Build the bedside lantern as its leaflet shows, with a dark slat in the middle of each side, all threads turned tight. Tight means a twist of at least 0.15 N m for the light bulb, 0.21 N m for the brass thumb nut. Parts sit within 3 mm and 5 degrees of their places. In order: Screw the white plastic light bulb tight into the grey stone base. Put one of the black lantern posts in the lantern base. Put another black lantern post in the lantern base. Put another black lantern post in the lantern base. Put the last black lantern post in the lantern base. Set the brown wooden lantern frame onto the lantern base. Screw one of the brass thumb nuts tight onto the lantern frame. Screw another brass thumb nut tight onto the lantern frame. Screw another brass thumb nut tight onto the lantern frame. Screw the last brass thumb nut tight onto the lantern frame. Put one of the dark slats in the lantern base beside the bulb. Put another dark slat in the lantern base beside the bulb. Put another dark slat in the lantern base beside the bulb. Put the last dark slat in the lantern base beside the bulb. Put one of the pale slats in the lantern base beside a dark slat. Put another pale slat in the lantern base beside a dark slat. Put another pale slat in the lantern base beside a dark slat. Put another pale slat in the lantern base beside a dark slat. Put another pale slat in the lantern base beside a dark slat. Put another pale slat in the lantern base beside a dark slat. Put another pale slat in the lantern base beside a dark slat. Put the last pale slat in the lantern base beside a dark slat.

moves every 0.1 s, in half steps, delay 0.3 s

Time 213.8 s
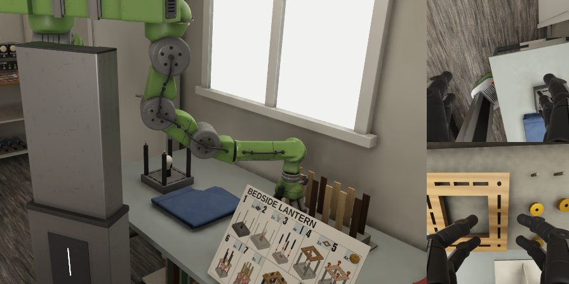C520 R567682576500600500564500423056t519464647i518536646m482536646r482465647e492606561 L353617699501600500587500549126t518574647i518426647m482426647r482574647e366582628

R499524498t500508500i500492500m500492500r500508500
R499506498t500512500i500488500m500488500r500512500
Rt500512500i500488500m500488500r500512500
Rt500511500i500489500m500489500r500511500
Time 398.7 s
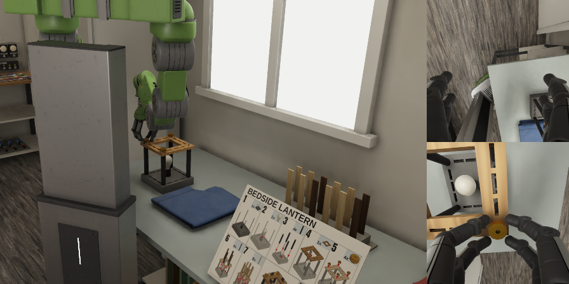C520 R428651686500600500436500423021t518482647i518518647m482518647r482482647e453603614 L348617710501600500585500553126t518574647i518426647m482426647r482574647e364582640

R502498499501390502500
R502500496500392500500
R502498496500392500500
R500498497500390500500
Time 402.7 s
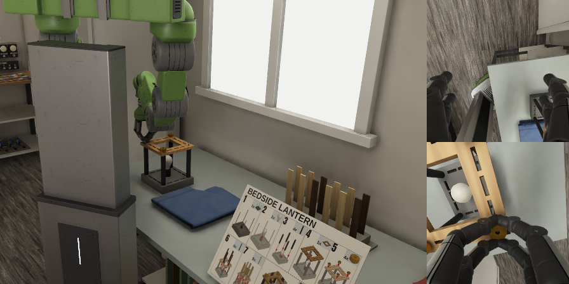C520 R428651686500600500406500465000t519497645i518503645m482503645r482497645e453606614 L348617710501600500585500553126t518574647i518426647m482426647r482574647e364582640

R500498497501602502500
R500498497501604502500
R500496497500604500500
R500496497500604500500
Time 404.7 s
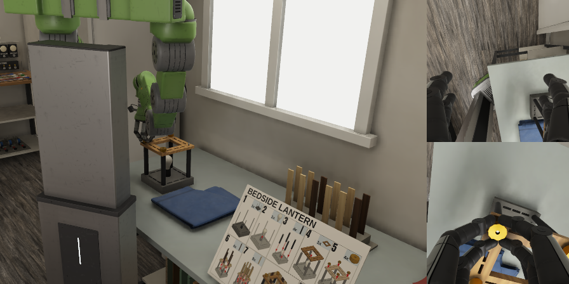C520 R428651686500600500548500588009t519487646i518511646m482511645r482489645e453610616 L348617710501600500585500553126t518574647i518426647m482426647r482574647e364582640

R503498497500394500500i500499500
R502500496500392500500m500499500
R502498496500392500500
R502500496500392500500
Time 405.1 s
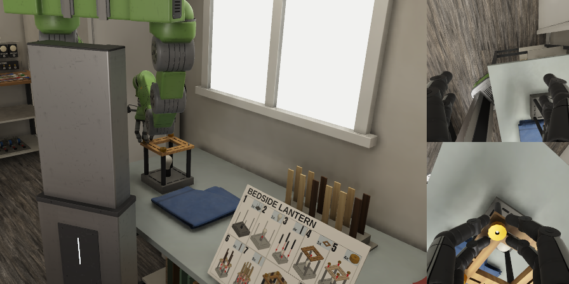C520 R428651686500600500504500600021t518482647i518518647m482519646r482481647e453609615 L348617710501600500585500553126t518574647i518426647m482426647r482574647e364582640

R500500497500392500500
R502498499500392500500
R503498497500392500500
R503498497500392500500
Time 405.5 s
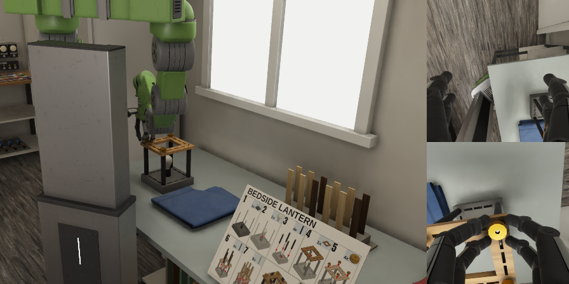C520 R428651686500600500437500578020t518482647i518518647m482519646r482482647e453608615 L348617710501600500585500553126t518574647i518426647m482426647r482574647e364582640

R502498496500392500500
R500498497500392500500
R500498497500392500500
R500498497500392500500
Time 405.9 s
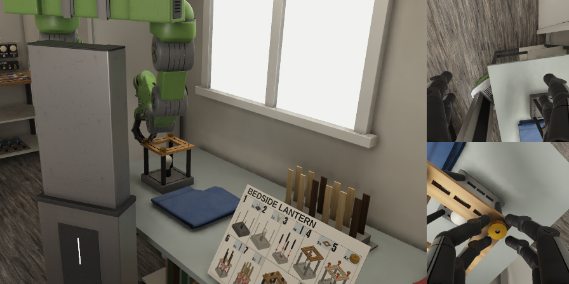C520 R428651686500600500400500498020t518482647i518518647m482518646r482482647e453606615 L348617710501600500585500553126t518574647i518426647m482426647r482574647e364582640

R502498499500392500500
R502500496500392500500
R502500496500392500500
R502498499500392500500
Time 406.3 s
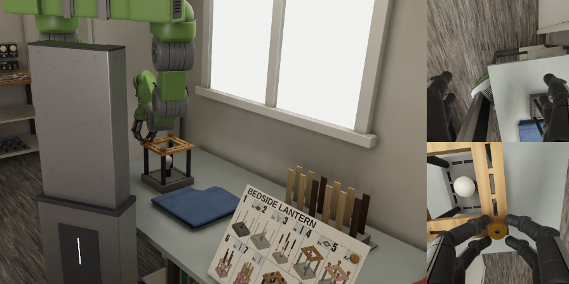C520 R428651686500600500426500433020t518482647i518518647m482518646r482482647e453605614 L348617710501600500585500553126t518574647i518426647m482426647r482574647e364582640

R502498496500392500500
R502498496501390502500
R500498497501392502500
R502498499500392500500
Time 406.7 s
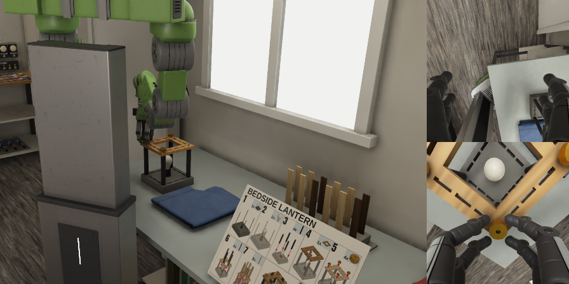C520 R428651686500600499508499400020t518482646i518518647m482518646r482482647e453602614 L348617710501600500585500553126t518574647i518426647m482426647r482574647e364582640

R502498499500392500500
R503498497500392500500
R502498496501392502500
R500498497501392502500t500503500i500497500m500498500r500503500
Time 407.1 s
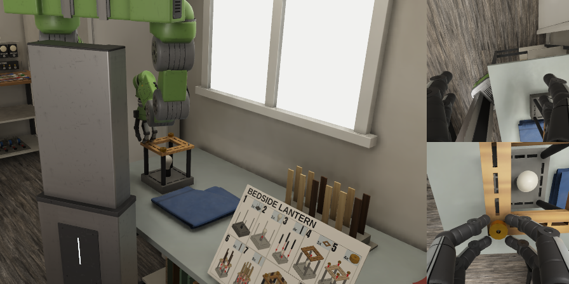C520 R428651686500600500578500438020t518482646i518518647m482518646r482482647e453599614 L348617710501600500585500553126t518574647i518426647m482426647r482574647e364582640

R502498496500392500500t500505500i500495500m500496500r500505500
R502500496500398500500m500496500r500506500
R502500499500436500500t500505500i500495500m500496500r500506500
R502498499500474500500t500505500i500495500m500495500r500506500
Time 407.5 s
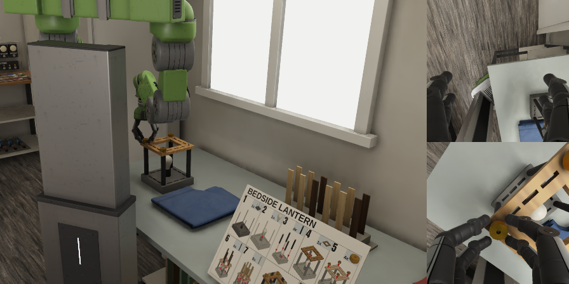C520 R428651686500600500600500504019t518483646i518518647m482518646r482483647e453597613 L348617710501600500585500553126t518574647i518426647m482426647r482574647e364582640

R502496499501492502500t500505500i500495500r500506500
R500498497501496502500t500505500i500495500m500495500r500506500
Rt500505500i500495500m500501500r500501499
R502498496502496499500t500501500i500499500m500498500r500503499
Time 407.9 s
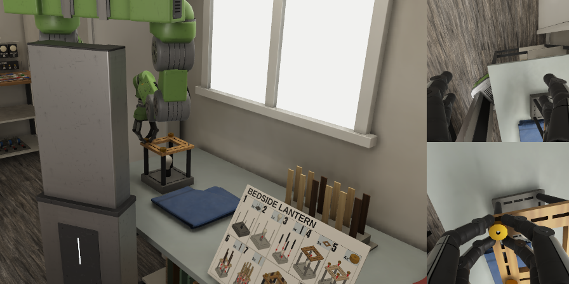C520 R428651686500600500585500552005t518490647i518511647m482513647r482490647e454595613 L348617710501600500585500553126t518574647i518426647m482426647r482574647e364582640

Rt500503498i500494497m500493497r500508496
R502500499500502500500t500505497i500491495m500489496r500512495
R502500499500540500500
R502498499500582500500t500505498i500491496m500492497r500510496
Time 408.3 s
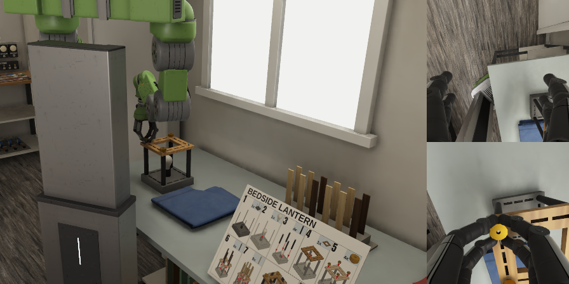C520 R428651686500600500584500554000t519494647i518508647m482512647r482491647e454595613 L348617710501600500585500553126t518574647i518426647m482426647r482574647e364582640

R502498499500602500500t500506497i500490496m500491496r500510495
R502498499500604500500t500507497i500489496m500490496r500511495
R503498497501604502500t500508496i500488494m500489495r500512494
R503496497501604502500i500491495
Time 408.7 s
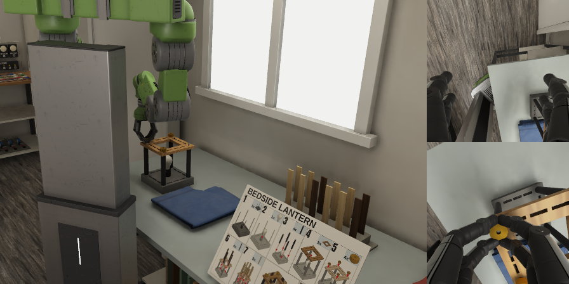C520 R428651686500600500598500517000t519494646i518506646m482508646r482496646e453597613 L348617710501600500585500553126t518574647i518426647m482426647r482574647e364582640

R500496497500604500500
R500496497500606500500
R500496497500606500500r500510495
R500496497500604500500i500491496
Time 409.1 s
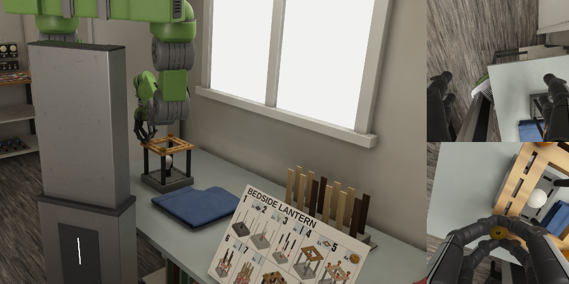C520 R428651686500600500587500451000t519496645i518503644m482506645r482498645e454600613 L348617710501600500585500553126t518574647i518426647m482426647r482574647e364582640

R500496497500604500500
R500496497500604500500m500490496
R500496497500604500500
R500496497500604500500
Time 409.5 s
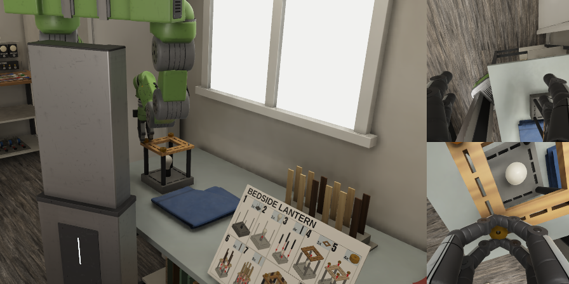C520 R428652686500600500517500402000t519496645i518503645m482506645r482498645e453603614 L349617710501600500585500553126t518574647i518426647m482426647r482574647e364582640

R500496497500604500500
R500496497500604500500
R500496497500604500500
R500498497500606500500
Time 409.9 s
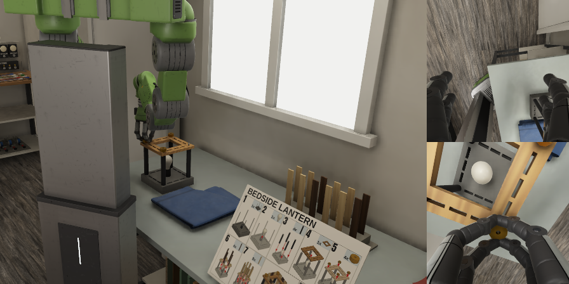C520 R428651686500600500451500413000t519496645i518503645m482506645r482498645e453604614 L349617710501600500585500553126t518574647i518426647m482426647r482574647e364582640

R500498497500606500500
R500496497500604500500t499507497
R500496497500604500500
R500498497501604502500
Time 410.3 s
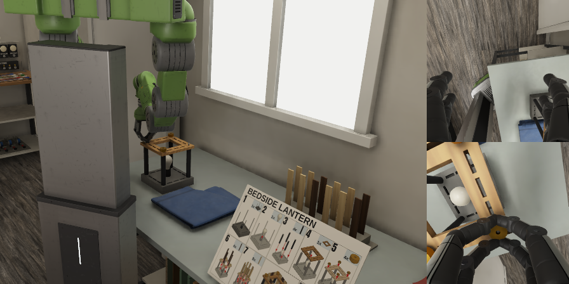C520 R428652686500600500401500483000t519495645i518502645m482506645r482498645e453607615 L348617710501600500585500553126t518574647i518426647m482426647r482574647e364582640

R500498497501604502500t499506497i500494496m500492496r500508496
R500498497500598500500t499508497i500492496m500491496r500510496
R500498497500562500500t499508496r500510495
R500498497500522500500t500508497i500493497m500491496r500508496
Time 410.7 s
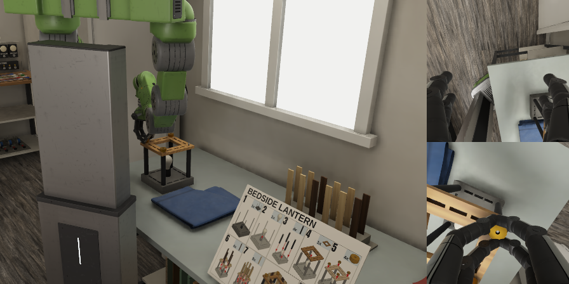C520 R428652686500600500413500549000t519495646i518502645m482506645r482498645e453608615 L348617710501600500585500553126t518574647i518426647m482426647r482574647e364582640

R500498497t500510496i500492496m500489495r500509495
hold
hold
Rt499504497i500499498m500496497r500501498
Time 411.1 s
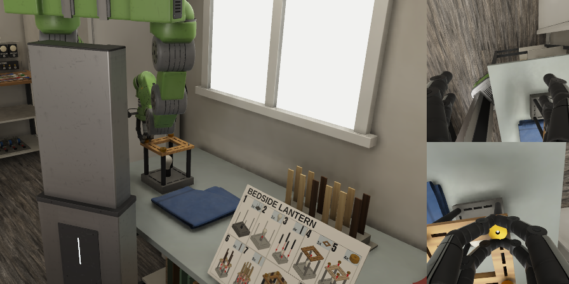C520 R428651686500600500445500583000t519493647i518502644m482507646r482499645e453609615 L349617710501600500585500553126t518574647i518426647m482426647r482574647e364582640

Rt499492499i500512501m500508500r500487501
Rt499484499i500521502m500517501r500477502
Rt500485500i500523503m500518502r500475503
Ri500520502r500476502
Ri500508500m500505500r500489500
Ri500501500r500498500
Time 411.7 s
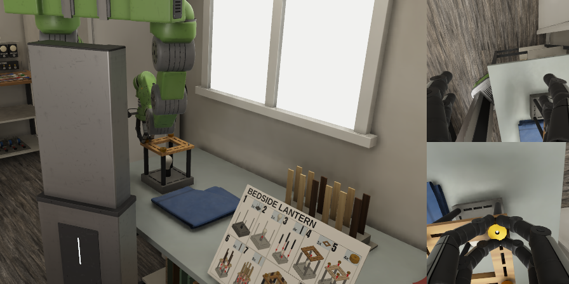C520 R428651686500600500445500583009t518485646i518510645m482513645r482493644e453609615 L348617710501600500585500553126t518574647i518426647m482426647r482574647e364582640

R504498499500494500500r500503500
R507498505500458500500
R508500512500418500500
R504500517500400500500
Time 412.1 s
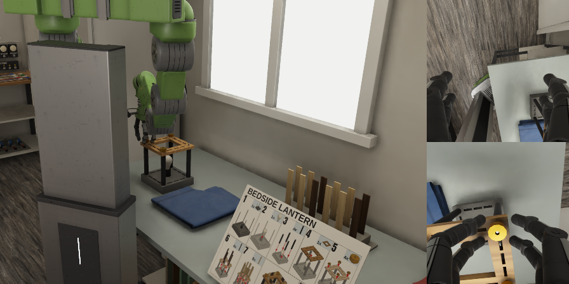C520 R428651686500600500444500583035t519475647i518526647m482525646r482472646e453609615 L348617710501600500585500553126t518574647i518426647m482426647r482574647e364582640

R500498518500398500500
R493498511500398500500
R489496502501404502500
R492498497503438500500
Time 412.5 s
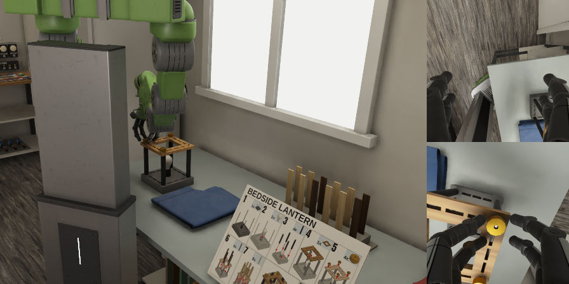C520 R429652689500600500407500537034t519475647i518525647m482525646r482475646e452606618 L348617710501600500585500553126t518574647i518426647m482426647r482574647e364582640

hold
R502498496500498500500
hold
hold
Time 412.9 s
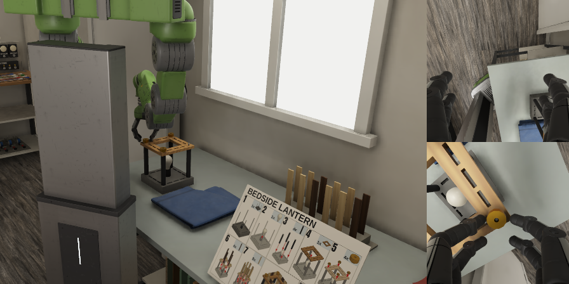C520 R427651691500600500401500483034t519475647i518525647m482525646r482475646e452605619 L348617710501600500585500553126t518574647i518426647m482426647r482574647e364582640

hold
R503500497t500503500i500497500m500498500r500502500
Rt500505500i500495500m500496500r500505500
Rt500505500i500495500m500496500
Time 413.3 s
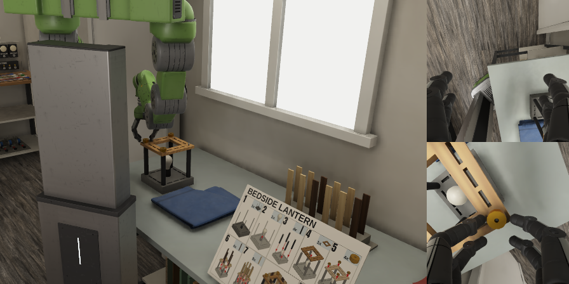C520 R427651690500600500402500482034t519475647i518525647m482525646r482475646e452605619 L348617710501600500585500553126t518574647i518426647m482426647r482574647e364582640

Rt500505500i500495500m500496500r500505500
Rt499500500i500495500m500496500r500505500
R500498497t500499500i500499500m500496500r500505500
Rm500496500r500505500
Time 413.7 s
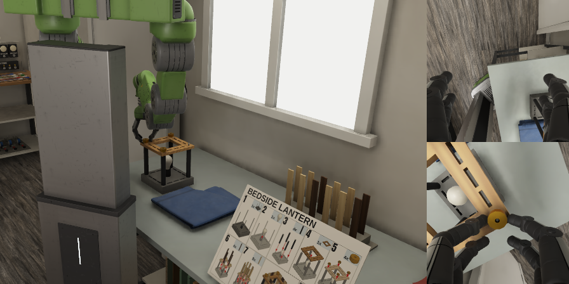C520 R427652690500600500402500482026t519479647i518521647m482521646r482480646e452605619 L348617710501600500585500553126t518574647i518426647m482426647r482574647e364582640

Ri500500499m500496500r500505500
Rm500496500r500505500
Rm500496500r500505500
Rm500496500r500505500
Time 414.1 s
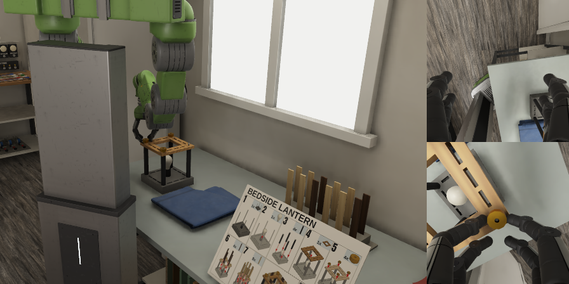C520 R427651690500600500402500482027t519478647i518521647m482517646r482485647e452605619 L348617710501600500585500553126t518574647i518426647m482426647r482574647e364582640

Rm500496500r500505500
Rm500496500r500505500
Rm500496500r500505500
Rm500495500
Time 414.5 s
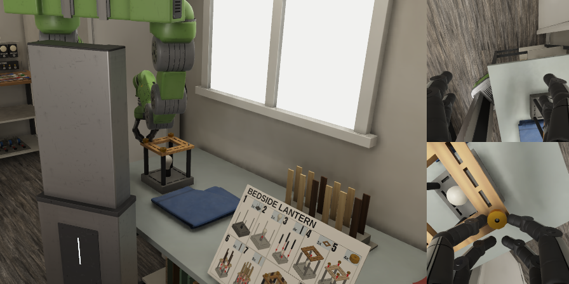C520 R427651690500600500402500482027t519478647i518521646m482512646r482491647e452605619 L348617710501600500585500553126t518574647i518426647m482426647r482574647e364582640

Rm500495500
Rt500502499m500499499
Rt500512496i500485495m500486493r500516492
Rt500522490i500470486m500472482r500530481
Rt500529486i500462479m500464474r500537472
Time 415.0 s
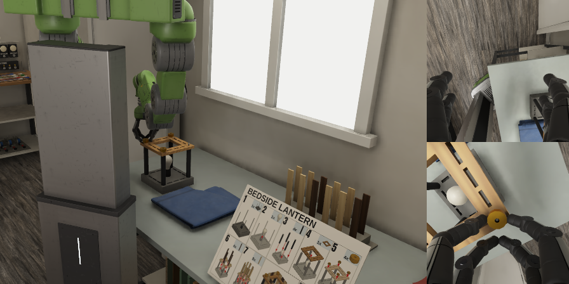C520 R427652690500600500402500482025t519480646i518520646m482507646r482495647e452605619 L348617710501600500585500553126t518574647i518426647m482426647r482574647e364582640

Rm500465475
Rt500527487
Rr500535474
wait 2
R505496496500526500500
R510496497500552500500
R512496495500562500500
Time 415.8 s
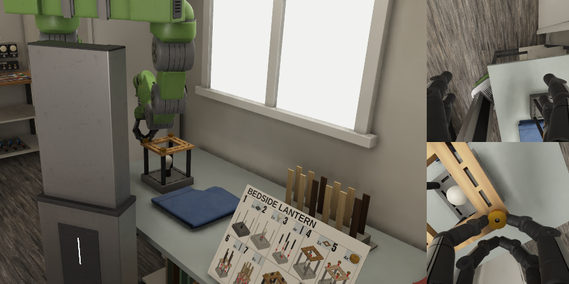C520 R427652691500600500402500482021t518482646i518518646m482506645r482497646e452605618 L348617710501600500585500553126t518574647i518426647m482426647r482574647e364582640

R510496494500560500500
R506496495500538500500
R503496497500514500500
hold
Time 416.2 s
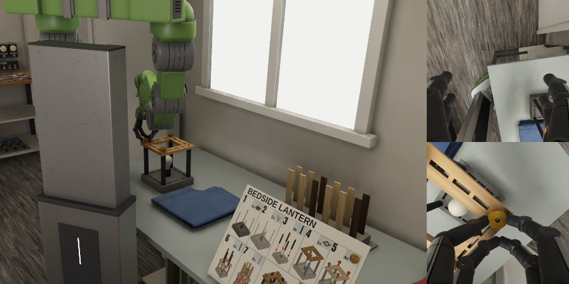C520 R429652690500600500403500523020t518482646i518518646m482506645r482497646e453606618 L348617710501600500585500553126t518574647i518426647m482426647r482574647e364582640

hold
hold
R505496496501528502500
R508496493501554502500
R509496492500562500500
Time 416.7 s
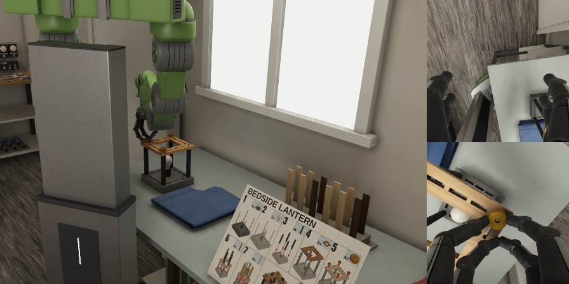C520 R430652690501600500404501528020t518482646i518518646m482506645r482497646e453606618 L348617710501600500585500553126t518574647i518426647m482426647r482574647e364582640

R508496493500560500500
R506496495500538500500
R502496496i499464480
Ri499464480
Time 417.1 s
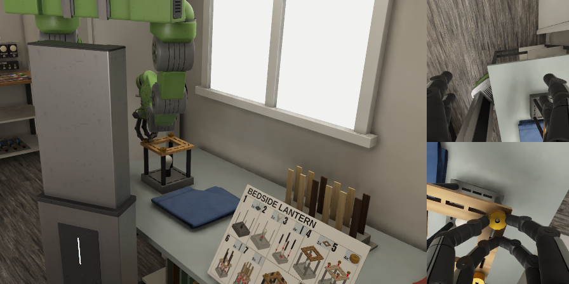C520 R431652690500600500417500556020t517482646i518518646m482506645r482497646e453607617 L349617710501600500585500553126t518574647i518426647m482426647r482574647e364582640

Rt502526487i498464480
R500496497498506501500i498464480
R503496495500528500500i498464480
R505496490501552502500i498464480
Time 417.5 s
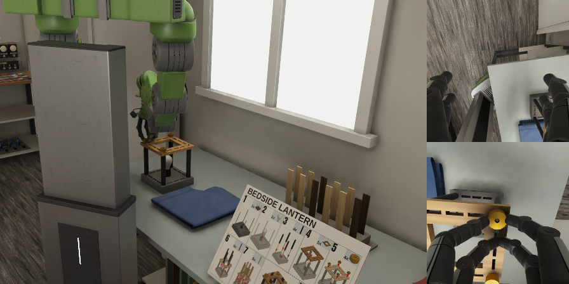C520 R431651689501600500427500568020t517482646i518517646m482506645r482497646e454607617 L348617710501600500585500553126t518574647i518426647m482426647r482574647e364582640

R507498489501562502500i498464480
R505498490500560500500i498464480
R502498493500540500500i498464480
Ri497464480
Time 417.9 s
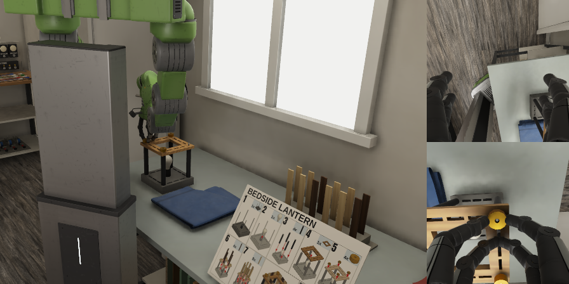C520 R432651689500600500441500581020t517482646i518518646m482506645r482497646e454608617 L348617710501600500585500553126t518574647i518426647m482426647r482574647e364582640

R500498497i497464480
Ri497464480
R500498497500504500500t502520491i498472486m500472483r500528482
Rt501507498i499490497m500490496r500510495
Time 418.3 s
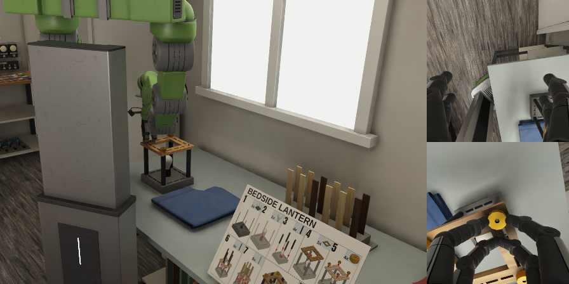C520 R432651687500600500466500594020t517482646i518518646m482506645r482497646e454609616 L348617710501600500585500553126t518574647i518426647m482426647r482574647e364582640

Rt500499500i500501500m500501500r500499500
Rt500499500m500501500r500499500
R500498497t500499500i500502500m500501500r500499500
Rt500499500i500502500m500502500r500499500
Rt501495500i500505500m500507500r500494500
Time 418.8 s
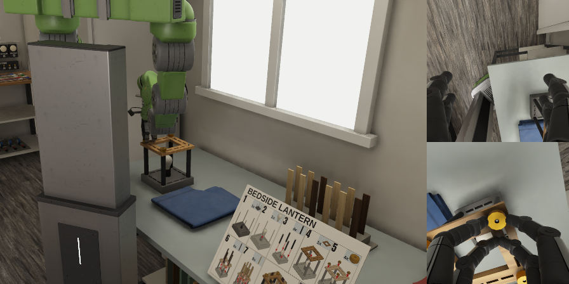C520 R432651687500600500466500594023t516480646i518519646m482507646r482496646e454609616 L348617710501600500585500553126t518574647i518426647m482426647r482574647e364582640

Rt501492499i500507500m500515500r500486499
Rt502493499i500505500r500482500
Rt501498500i500501500
Rt501502501m500505501
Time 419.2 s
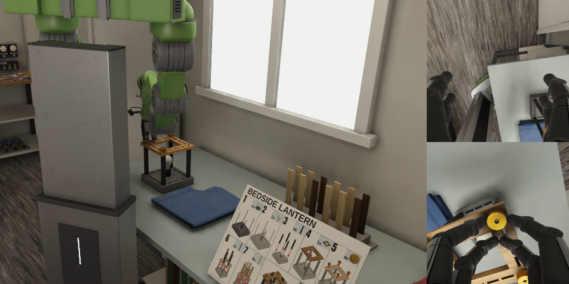C520 R432651687500600500467500594029t517477647i518522646m482511646r482493646e454609616 L348617710501600500585500553126t518574647i518426647m482426647r482574647e364582640

Rt500504500
R502496499t500501500i500501500m500503500r500497500
R502488499
R503474497t500502500i500498500m500497500r500503500
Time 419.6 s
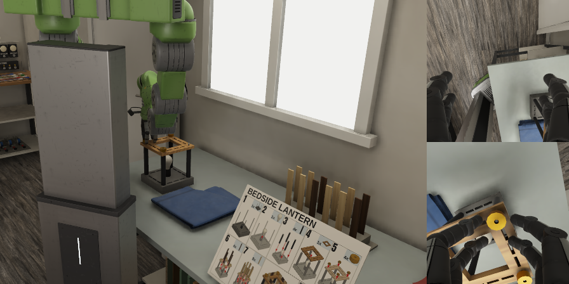C520 R432651688500600500467500594038t518472646i518526646m482524646r482476646e454609616 L348617710501600500585500553126t518574647i518426647m482426647r482574647e364582640

R506460495t500504500i500496500
R518450493500498500500t500504500m500495500r500505500
R554458486500494500500t500504500i500496500m500496500r500504500
R592474479500490500500t500502500m500496499r500503499
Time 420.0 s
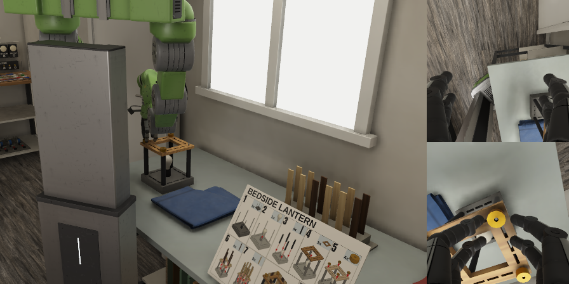C520 R432649688500600500467500594037t518473646i518526646m482526646r482474647e454608616 L348617710501600500585500553126t518574647i518426647m482426647r482574647e364582640

R617488474498488501500t500508498i500488497m500487496r500512496
R626496471497488500500t500501500i500499500m500498500r500501500
R627500470499486498500t500506499i500492498m500492498r500508498
R627502470500486497500t500498501i500505502m500506502r500495502
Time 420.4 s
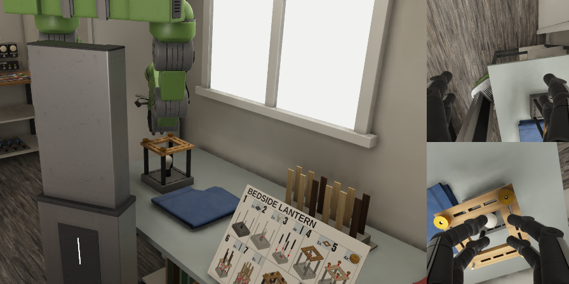C520 R443640685500600501463499593027t518478646i518521646m482520646r482480646e459606614 L348617710501600500585500553126t518574647i518426647m482426647r482574647e364582640

R626502469500486497500t500498501
R625502467499486498500r500494502
R626502466499486498500
R628500464499484498500
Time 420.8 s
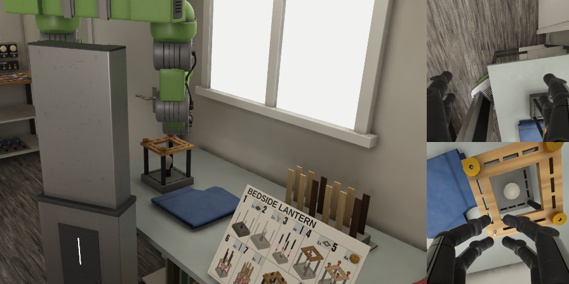C520 R470640679499600501454499589016t518483645i518515645m482514645r482486645e469606607 L349617710501600500585500553126t518574647i518426647m482426647r482574647e364582640

R622500458499484498500
R620502452500486497500
R616502445500486497500
R613500435499484498500
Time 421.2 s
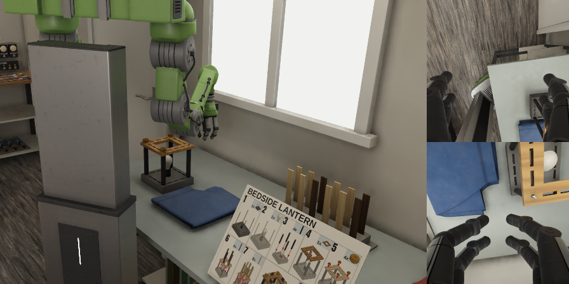C520 R497640672499600500444499583024t518480647i518520647m482519646r482480647e477604603 L348617710501600500585500553126t518574647i518426647m482426647r482574647e364582640

R608500429499484498500
R602500423500484497500
R597502417500486497500
R592502411499486498500
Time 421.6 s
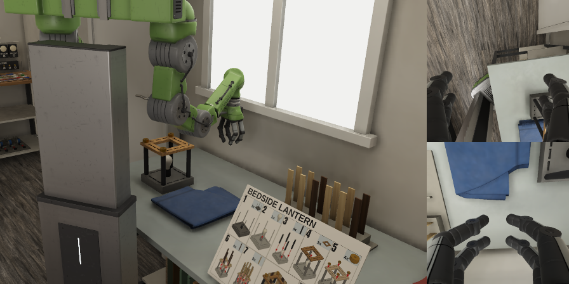C520 R525641659499600500434499575024t518480647i518520647m482519646r482480647e486603597 L349617710501600500585500553126t518574647i518426647m482426647r482574647e364582640

R585500403499484498500
R579500398499484498500
R571502392499486498500
R564500390499486498500
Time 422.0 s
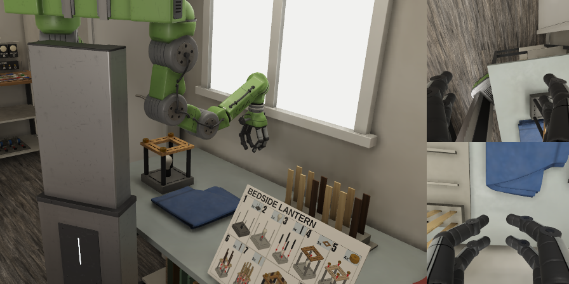C520 R546641640499600500426499567024t518480647i518520647m482519646r482480647e492602591 L349617710501600500585500553126t518574647i518426647m482426647r482574647e364582640

R556500387499484498500
R549500382499484498500
R541502378499486498500
R536500377499486498500
